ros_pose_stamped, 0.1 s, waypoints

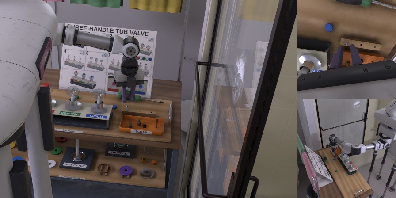R 620 -409 926, 0 0 -100, 23 -97 -1, 22. Base. Camera -644 -339 1700, 85 -10 -52, -8 -99 7
pose: {position: {x: 0.6202, y: -0.4091, z: 0.9261}, orientation: {x: -0.993, y: -0.115, z: 0.001, w: 0.003}}
gripper: {position: 0.0222}
base: {forward: 0.0000, left: 0.0000, turn_left: 0.000}

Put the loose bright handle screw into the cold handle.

pose: {position: {x: 0.6224, y: -0.4073, z: 0.9061}, orientation: {x: -0.994, y: -0.111, z: 0.002, w: 0.006}}
base: {forward: 0.0007, left: -0.0009, turn_left: 0.000}
